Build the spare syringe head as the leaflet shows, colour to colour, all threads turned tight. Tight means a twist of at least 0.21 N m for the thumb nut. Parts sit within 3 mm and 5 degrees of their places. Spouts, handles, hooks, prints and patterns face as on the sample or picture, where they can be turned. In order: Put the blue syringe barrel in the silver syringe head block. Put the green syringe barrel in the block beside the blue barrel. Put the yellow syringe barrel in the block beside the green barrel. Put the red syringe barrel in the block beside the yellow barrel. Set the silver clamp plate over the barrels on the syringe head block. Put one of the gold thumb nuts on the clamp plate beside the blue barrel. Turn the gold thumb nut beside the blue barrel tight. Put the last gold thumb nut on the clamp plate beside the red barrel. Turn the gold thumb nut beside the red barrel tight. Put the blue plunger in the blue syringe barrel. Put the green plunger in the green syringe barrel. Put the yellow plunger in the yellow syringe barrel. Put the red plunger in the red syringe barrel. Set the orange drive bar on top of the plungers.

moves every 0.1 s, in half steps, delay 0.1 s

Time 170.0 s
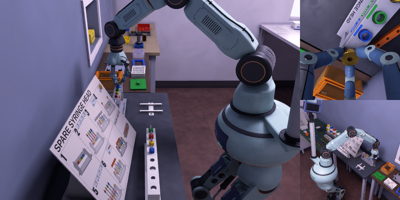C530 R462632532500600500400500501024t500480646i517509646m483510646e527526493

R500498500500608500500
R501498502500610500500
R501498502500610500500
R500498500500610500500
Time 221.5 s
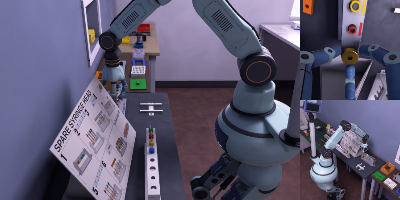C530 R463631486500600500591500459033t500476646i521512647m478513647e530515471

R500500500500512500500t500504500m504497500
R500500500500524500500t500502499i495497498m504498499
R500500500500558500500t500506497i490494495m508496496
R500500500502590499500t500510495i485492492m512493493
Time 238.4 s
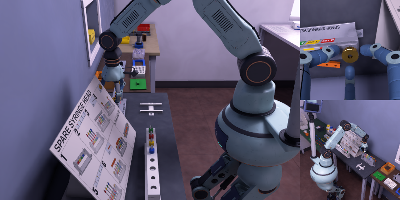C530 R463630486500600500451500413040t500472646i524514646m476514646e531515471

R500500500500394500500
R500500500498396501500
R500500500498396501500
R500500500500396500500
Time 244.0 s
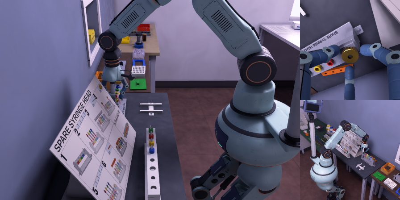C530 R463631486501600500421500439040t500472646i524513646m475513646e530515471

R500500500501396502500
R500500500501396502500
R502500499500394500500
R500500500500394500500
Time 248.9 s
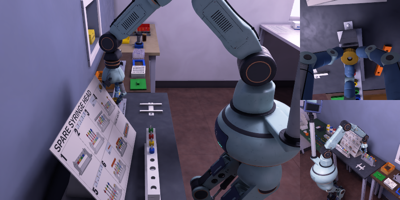C530 R463632486500600500420500560026t500479646i518510646m482510646e530515471

R500494500500480500500t500495500i504502500m496502500
R500492500500462500500
R500494500500434500500i503502500m497502500
R500498500500410500500t500498500i502502500m498502500
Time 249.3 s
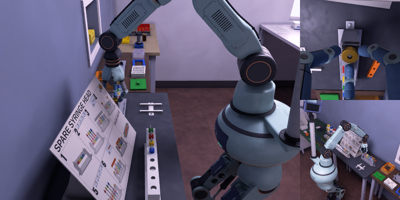C530 R463631486500600500408500540035t500474646i522512646m478511646e531515471

R500500500500398500500i502502500
R502500499500396500500m499502500
R502500499500396500500t500499501
R500500500500396500500
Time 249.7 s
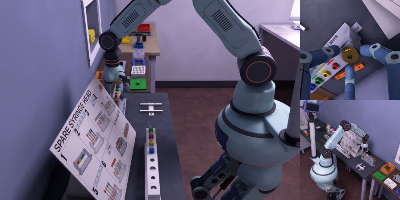C530 R463631486500600500406500465039t500473646i524514646m476513646e531515471

R500500500500394500500
R500500500500396500500
R500500500500396500500
R500500500500396500500
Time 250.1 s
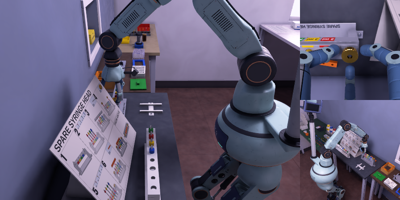C530 R463631486500600500460500408040t500472647i524514646m476514646e531515471

R500500500500396500500
R500500500500394500500
R500500500498396501500
R500500500498396501500
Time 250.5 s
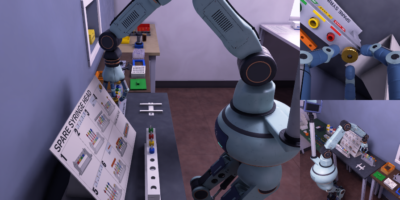C530 R463631486500600500537500407040t500472647i524514646m476514646e531515471

R501500502500396500500
R500500500500402500500
R500500500500440500500
R500500500500480500500
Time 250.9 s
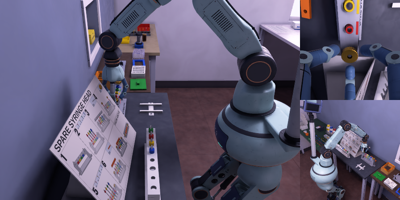C530 R463631486500600500589500455040t500472647i524514646m476514646e531515471

hold
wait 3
R500502500
hold
hold
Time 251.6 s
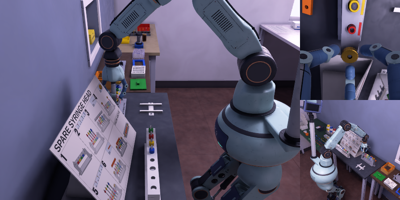C530 R463631486500600500591500458040t500472647i524514646m476514646e531515471

hold
R500504500t500506500i496498501m503498501
R498508501
R498508501t500506500i496498500m504498500
R500504500500504500500t500505500i495497500m505497500
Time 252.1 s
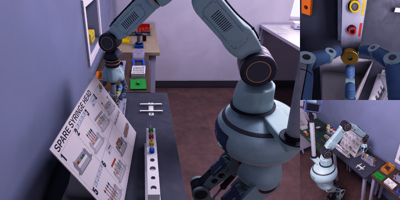C530 R463632486500600500591499458033t500477647i521512647m478513647e530516471

R500500500500512500500t500501499i498499499m502499499
R500500500500524500500t500507497i490494496m509494496
R500500500500556500500t500516492i481489489m519489489
R500500500500590500500t500522488i473484482m527484482
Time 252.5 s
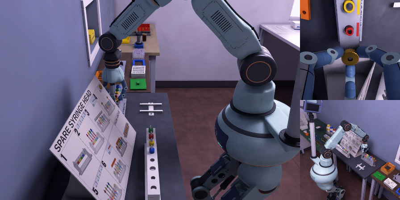C530 R463632486500600500584499445025t500480646i518510646m482511646e530516471

R500498500500606500500i473485482
R500498500502608499500t500521489m525483483
R500498500502608499500i472487482m524483483
R500498500500608500500
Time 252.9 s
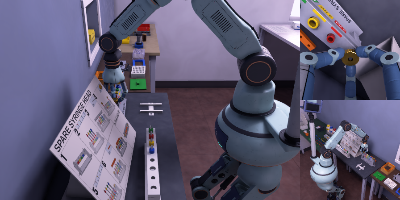C530 R463633486500600500521500402023t500481645i518509646m484511645e530516471

R500498500500608500500
R500498500500608500500
R499498498500608500500
R499498498500608500500
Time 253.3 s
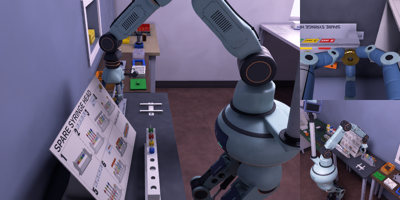C530 R463633486500600500443500418023t500481645i518509646m484511645e530516471

R500498500500608500500
R498498501500608500500
R498498501500606500500
R498498501500608500500m523483484
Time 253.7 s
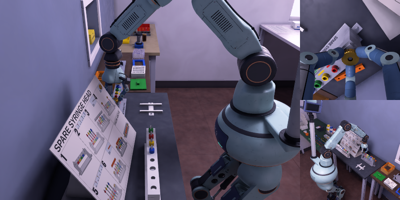C530 R463633486500600500401500486023t500481646i518509646m484511645e530516471

R498498501499606498500
R498498501499600498500
R498498501500564500500
hold
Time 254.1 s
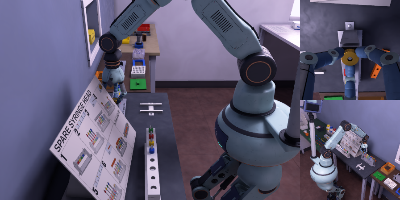C530 R463633486500600499418500557023t500481646i517509646m483510645e530516471

hold
R498498501500500500500
hold
Rt500517492i478491488m518487489
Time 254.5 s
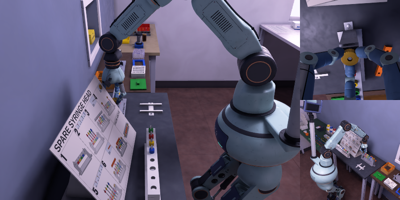C530 R463633486500600499420500560023t500481646i517509646m483510645e530516471

Rt500506498i492497497m507495497
Rt500499500i501500500m499501500
Rt500497500i503501500m498502500
Rt500496500i504503500m496502500
